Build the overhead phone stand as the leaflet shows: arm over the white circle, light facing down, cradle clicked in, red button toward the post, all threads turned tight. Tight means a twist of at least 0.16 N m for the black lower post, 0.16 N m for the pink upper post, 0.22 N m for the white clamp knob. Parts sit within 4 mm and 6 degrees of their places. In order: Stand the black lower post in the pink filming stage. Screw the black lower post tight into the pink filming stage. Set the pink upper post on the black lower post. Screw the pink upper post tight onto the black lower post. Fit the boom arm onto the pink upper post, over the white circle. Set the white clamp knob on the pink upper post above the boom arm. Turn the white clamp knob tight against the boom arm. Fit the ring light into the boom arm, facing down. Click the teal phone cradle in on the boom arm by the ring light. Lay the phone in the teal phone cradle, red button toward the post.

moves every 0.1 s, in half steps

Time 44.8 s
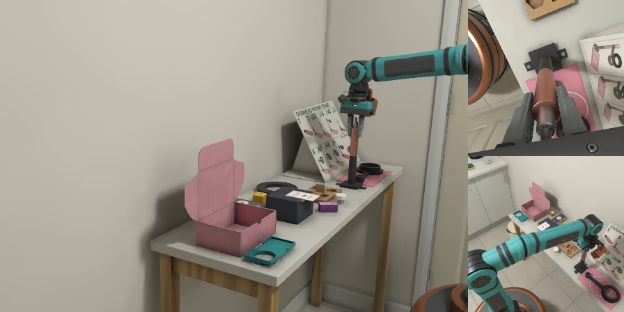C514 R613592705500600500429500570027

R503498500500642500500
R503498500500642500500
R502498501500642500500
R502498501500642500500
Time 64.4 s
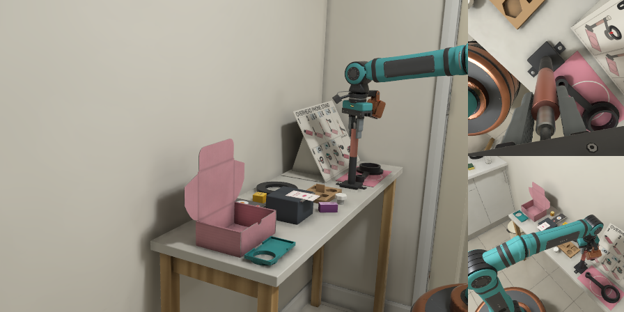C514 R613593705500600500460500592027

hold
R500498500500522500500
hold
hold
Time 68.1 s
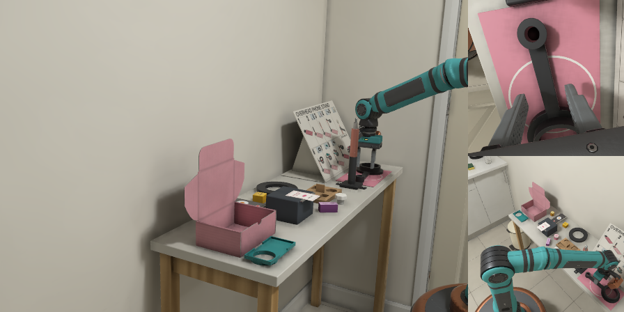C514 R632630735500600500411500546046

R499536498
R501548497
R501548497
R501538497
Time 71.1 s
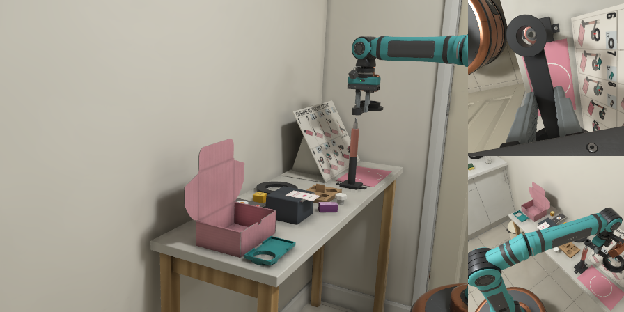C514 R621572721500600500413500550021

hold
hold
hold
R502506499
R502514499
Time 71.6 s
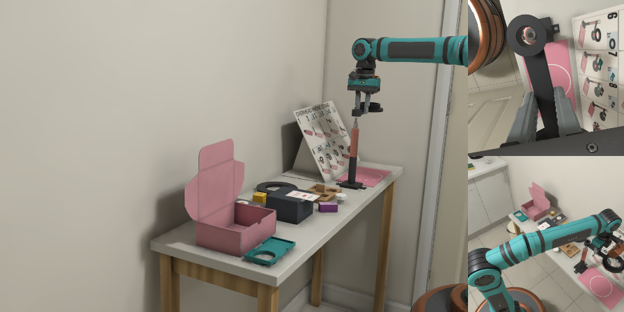C514 R622573721500600500413500550021

R502524499
R502528499
R502526499
R502522499
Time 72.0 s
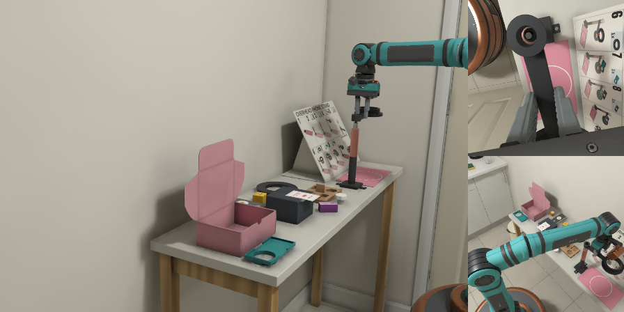C514 R622578721500600500413500550021

R501516497
R501514497
R501516497
R502520499
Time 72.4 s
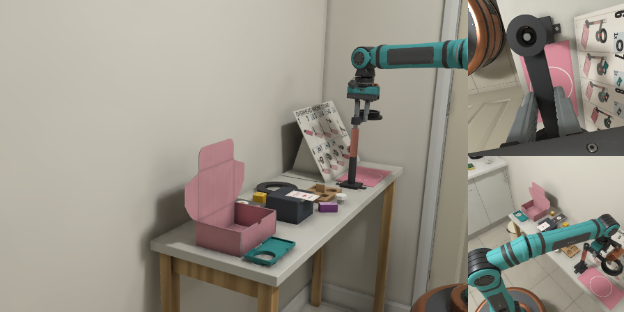C514 R622581721500600500413500550021

R502524499
R502522499
R502516499
hold
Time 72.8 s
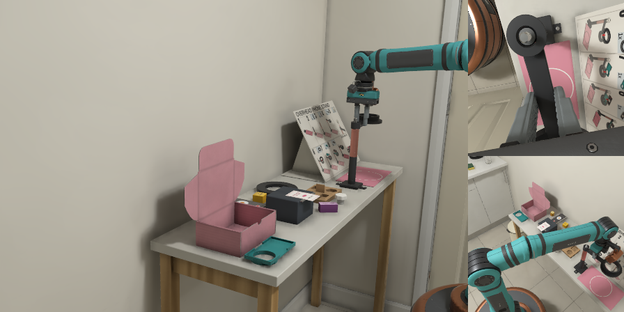C514 R622585721500600500413500550021

hold
R502498499502502499500
hold
hold
hold
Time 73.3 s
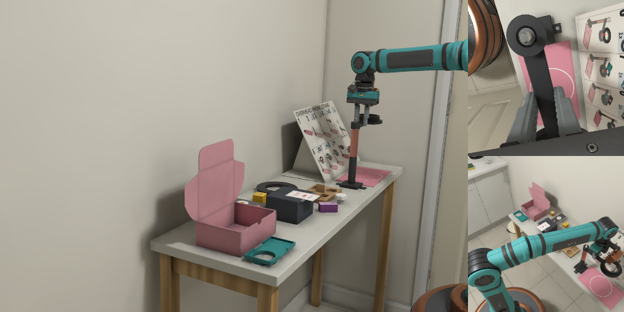C514 R622585721500600500414500550021

R500500500500500500521
hold
hold
hold
R502490496
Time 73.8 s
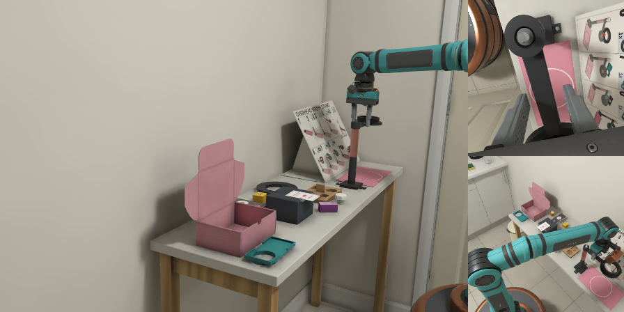C514 R621585721500600500414500550042

R502478499
R499456494500494500518
R496432486500482500500
R485416462500466500500
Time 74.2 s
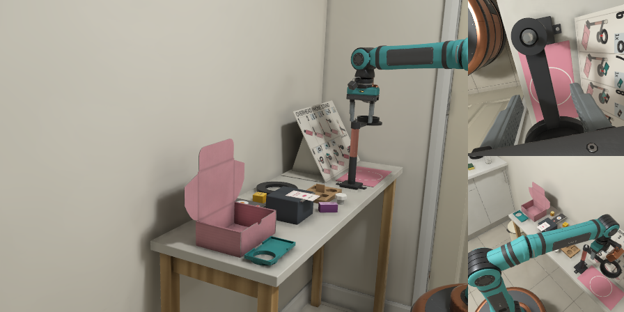C514 R621580720500600500412500548060

R470410428500450500500
R453424394500440500500
R444448372500436500500
R440484364500434500500
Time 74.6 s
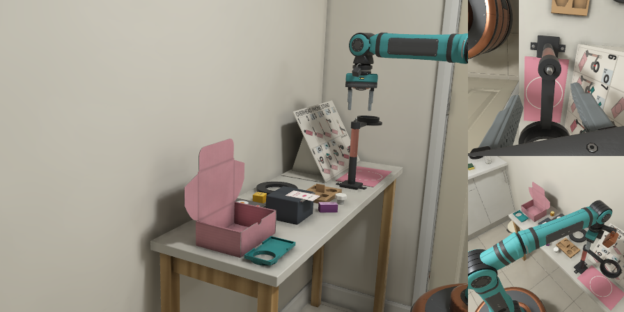C514 R615568707500600500402500520060

R441522361500432502500
R443562368500428502500
R448594377498428502500
R455616390498430500500
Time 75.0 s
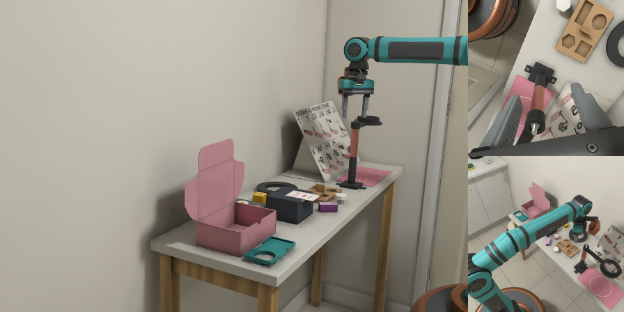C514 R606574686500600501402500482060

R459632403498434500500
R465640413498436499500
R467644420499438502500
R468646424499438502500
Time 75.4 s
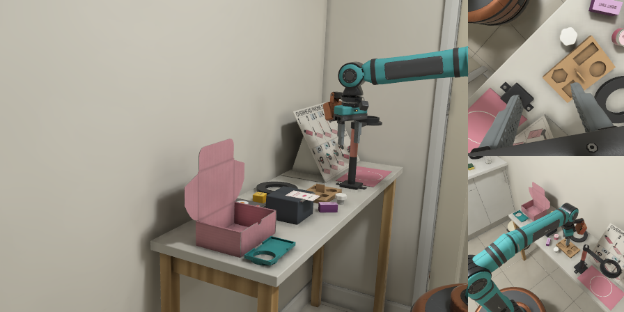C514 R599595671501600500415501448060

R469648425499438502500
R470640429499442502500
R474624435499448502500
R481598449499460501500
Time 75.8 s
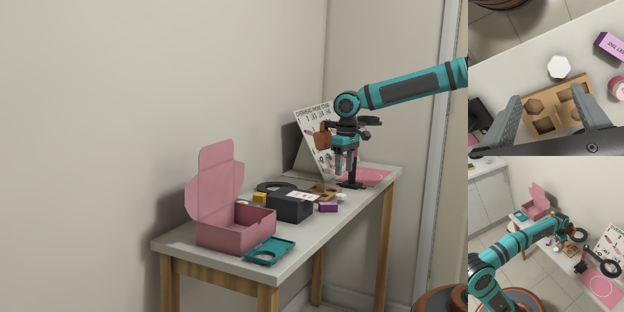C514 R594618660500600500436501423060

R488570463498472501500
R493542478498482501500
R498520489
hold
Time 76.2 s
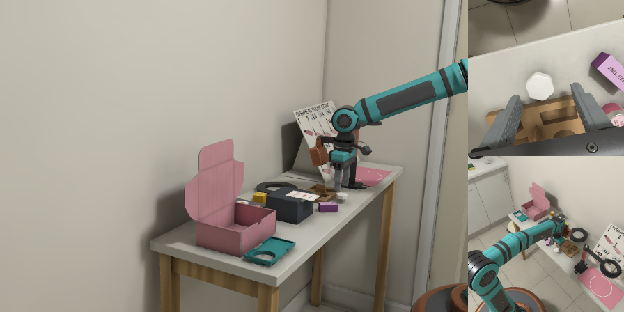C514 R592627655500600500447500415060

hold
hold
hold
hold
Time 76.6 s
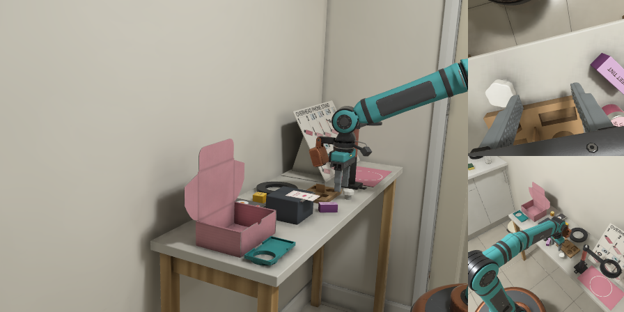C514 R592627655500600500447500415060

hold
R507498507
R514498515
R527498535
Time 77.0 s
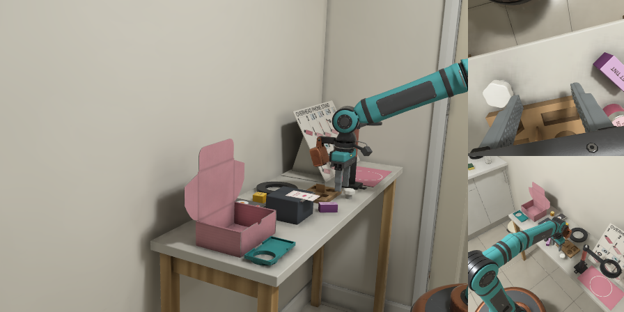C514 R593627656500600500447500415060

R539496551
R547496565
R550498565
R541498554
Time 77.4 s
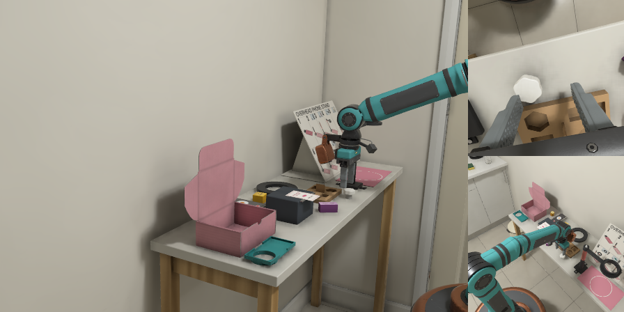C514 R599627665500600499447499415060

R532498539
R518498522
hold
hold
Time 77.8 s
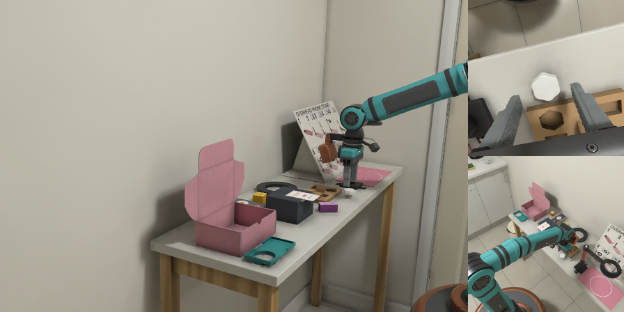C514 R602627670500600500447500415060

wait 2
R502506499
R502516499
R502534499
R502544499
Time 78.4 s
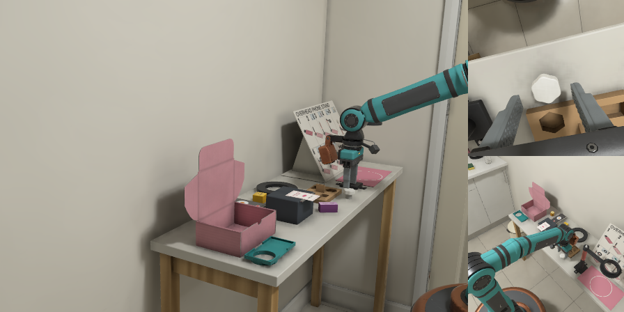C514 R602630670500600500447500415060

R502546499
R502536499
R502522499
R502508499500500500472
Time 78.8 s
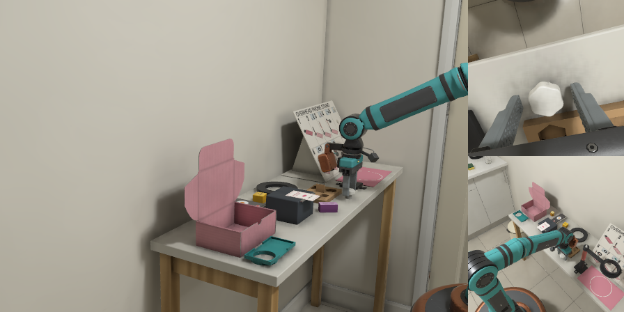C514 R602636670500600500447500415060

hold
R502498499
hold
R502496499501500502490
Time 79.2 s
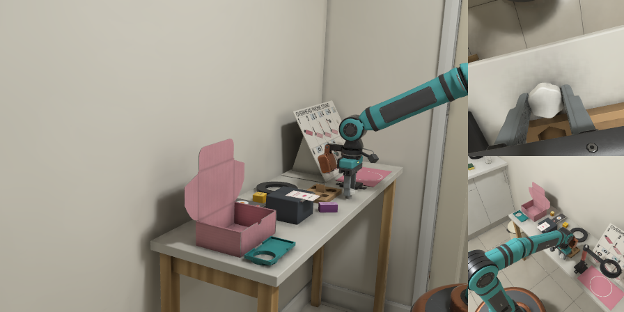C514 R602637670500600500447500415038

R502486499501500502490
R502470499500496500490
R502446499500478500500
R502424499500456500500
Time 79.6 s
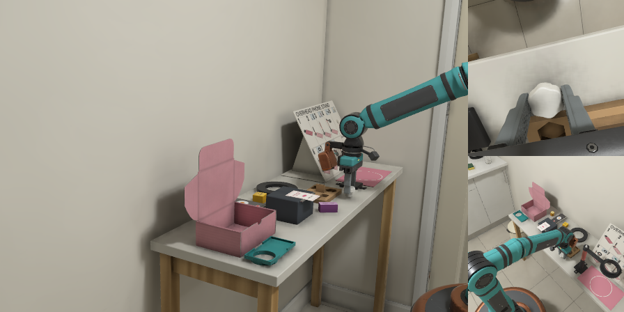C514 R602633670500600500449500414038

R503396501500426500500
R505374502500406500500
R508356505500390500500
R514346509500382500500
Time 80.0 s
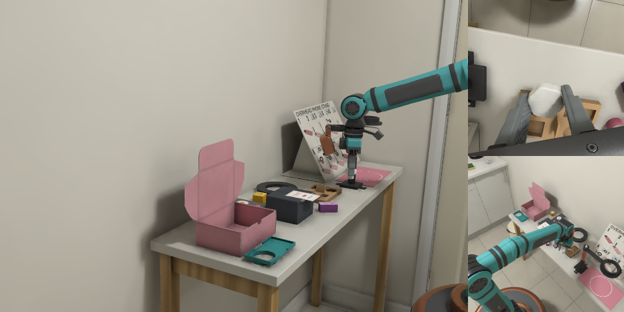C514 R603616670500600500492500400038

R523346514500376500500
R530350521500374500500
R544366528500380500500
R554382541500386500500
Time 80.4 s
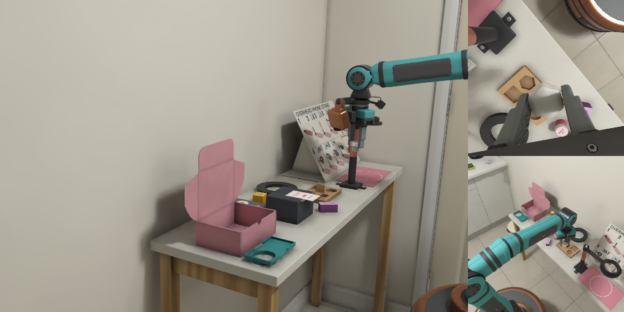C514 R607592673499600500557500418038

R558394560501388498500
R553398578501384499500
R535406594500384497500
R515414603501386497500
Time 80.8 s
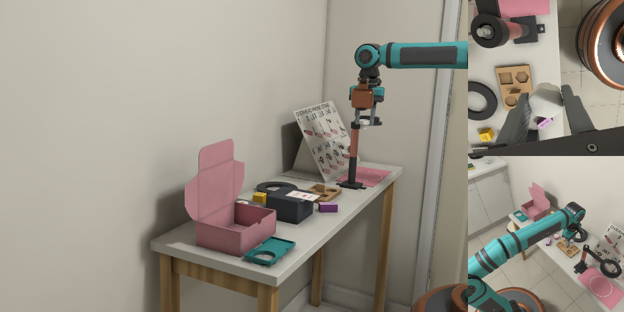C514 R614577682499600500592501460038

R497426607501388497500
R486440604502390500500
R486468588500396500500
R489496567500406500500
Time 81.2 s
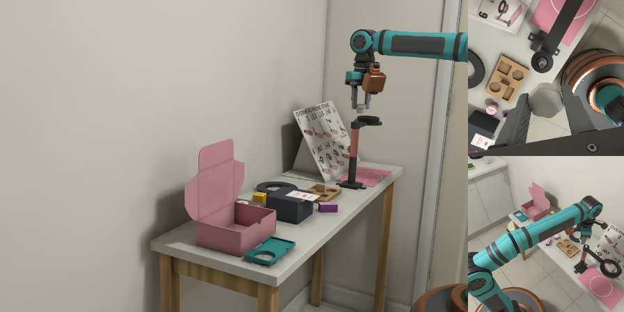C514 R614565700500600500596500527038

R495518540500432500500
R496526520502456501500
R499522506
hold
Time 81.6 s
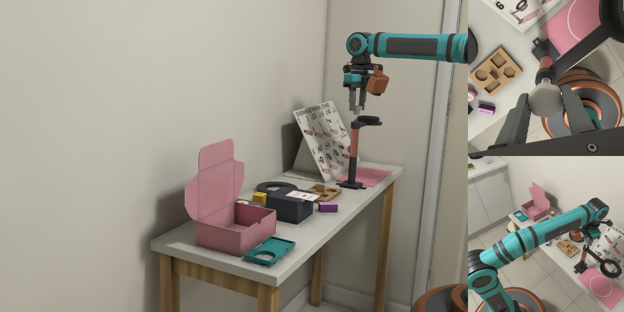C514 R613569706500600500583500556038

hold
hold
hold
R504504498
R504510498
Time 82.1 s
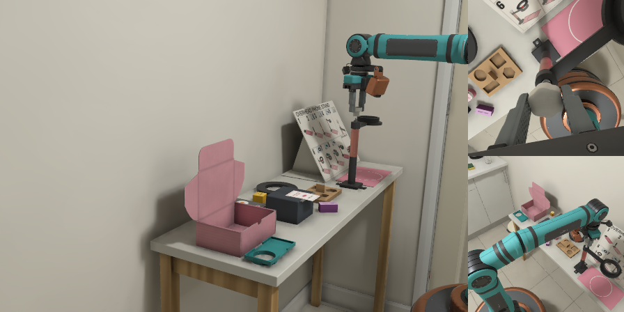C514 R613570706500600500583500556038

R504516498
R501520498
R501520498
R501518498
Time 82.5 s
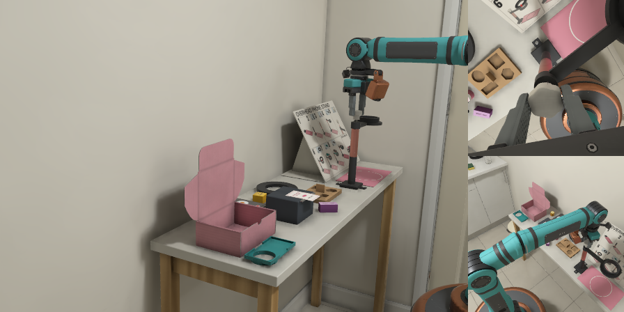C514 R613573705500600500583500556038

R501512498
hold
hold
hold
R501500498500542500500
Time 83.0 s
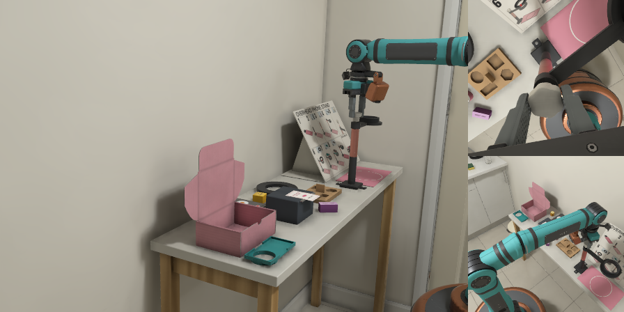C514 R613574705500600500583500556038

R501500498500586500500
R501500498500624500500
R503500499500638500500
R502500499500640500500
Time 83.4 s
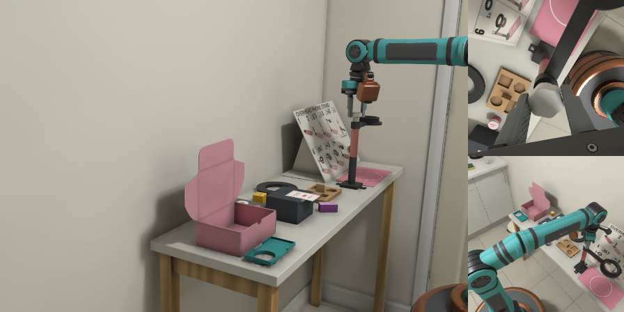C514 R613574705500600500600500506038

R502500498500642500500
R502500500500642500500
R502500499500642500500
R502500499500642500500
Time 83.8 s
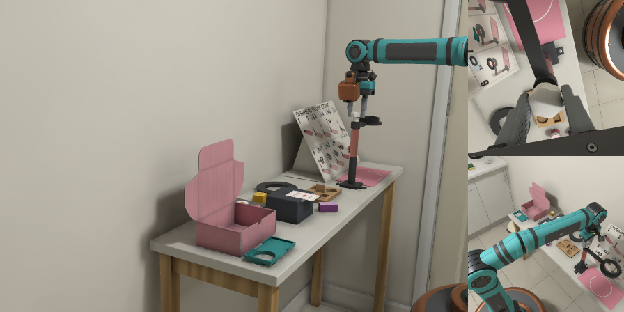C514 R613574705500600500576500435038

R502500499500642500500
R501500498500642500500
R503500499500642500500
R502498499500642500500
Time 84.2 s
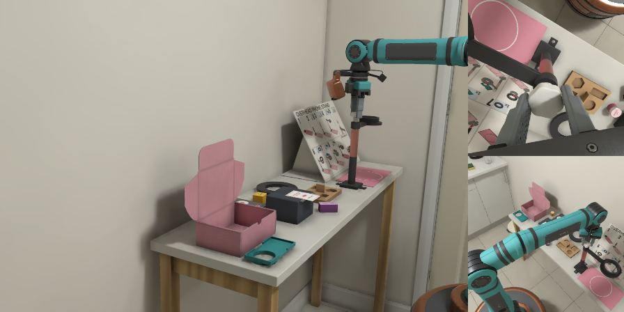C514 R613574705500600500508500400038

R502498500500642500500
R502498500500642500500
R502498499500642500500
R502498499500642500500
